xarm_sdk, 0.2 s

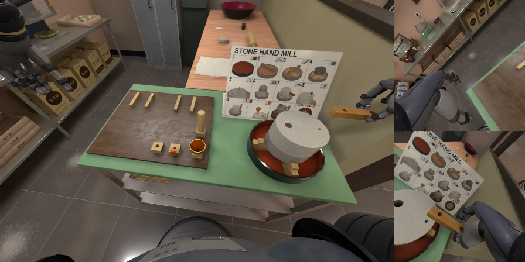R 357 -523 243, 0 0 -100, 96 -27 0, 20, tips 16 27 124, 24 62 125, 6 62 125, -10 43 55, -22 42 51. L 494 326 302, -10 -18 -98, -35 -92 20, 81, tips 15 1 124, 24 -95 126, 6 -95 125, -10 -40 66, -21 -39 60. Base. Head -7 52. Camera 125 -9 530, 62 -7 -78, -12 -99 0
right.set_servo_cartesian([356.9, -523.1, 243.0, -179.9, 0.2, 74.4])
right.set_gripper_position(173)
right.move_thumb(15.5, 27.5, 124.2)
right.move_index(23.6, 62.3, 125.0)
right.move_middle(5.9, 61.8, 125.2)
right.move_ring(-9.8, 43.1, 55.4)
right.move_little(-21.8, 41.7, 51.0)
left.set_servo_cartesian([493.8, 326.4, 302.3, 168.4, 1.7, -21.2])
left.set_gripper_position(713)
left.move_thumb(15.3, 1.0, 124.3)
left.move_index(23.6, -94.6, 125.5)
left.move_middle(5.9, -94.5, 125.5)
left.move_ring(-9.9, -40.2, 66.0)
left.move_little(-21.0, -38.9, 59.6)
base.move(0.0, 0.0, 0.0)
head.move(-6.9, 51.7)

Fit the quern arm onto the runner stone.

right.set_servo_cartesian([345.3, -553.0, 198.9, -179.9, 0.2, 73.4])
right.set_gripper_position(41)
right.move_thumb(16.3, 44.2, 119.2)
right.move_index(22.5, 53.9, 122.4)
right.move_middle(5.4, 53.1, 121.3)
right.move_ring(-9.9, 43.4, 55.3)
right.move_little(-21.4, 41.7, 51.0)
left.set_servo_cartesian([494.0, 326.8, 302.2, 168.4, 1.7, -21.2])
left.set_gripper_position(717)
left.move_thumb(15.1, 1.0, 124.3)
left.move_index(23.6, -94.7, 125.5)
left.move_middle(5.8, -94.7, 125.5)
left.move_ring(-9.9, -40.2, 65.4)
left.move_little(-20.7, -38.8, 59.7)
